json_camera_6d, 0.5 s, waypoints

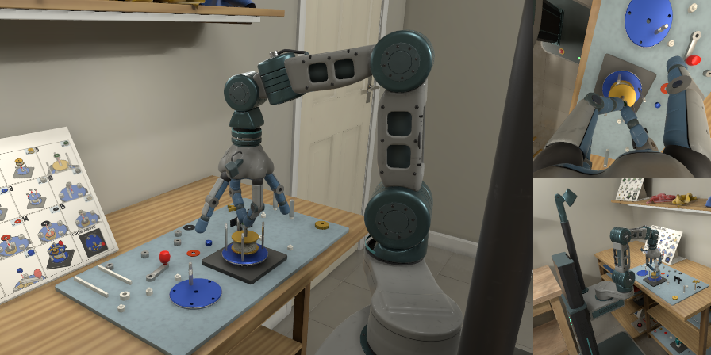R -44 82 971, -3 95 32, -52 -29 80, 1, tips 0 -10 156, 101 0 155, 0 10 156, -98 0 156. Base. Camera 507, 2 -95 -32
{"arm": {"position": [-0.044, 0.082, 0.971], "rotation": [-0.853, 0.149, -0.501, -0.522, -0.290, 0.802], "gripper": 0.001, "thumb": [0.000, -0.010, 0.156], "index": [0.101, 0.000, 0.155], "middle": [0.000, 0.010, 0.156], "ring": [-0.098, 0.000, 0.156]}, "base": [0.000, 0.000, 0.000]}

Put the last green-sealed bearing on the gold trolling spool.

{"arm": {"position": [-0.044, 0.086, 0.973], "rotation": [-0.853, 0.149, -0.501, -0.522, -0.290, 0.802], "gripper": 0.000, "thumb": [0.000, -0.006, 0.153], "index": [0.112, 0.000, 0.147], "middle": [0.000, 0.002, 0.151], "ring": [-0.108, 0.000, 0.150]}, "base": [0.000, 0.000, 0.000]}
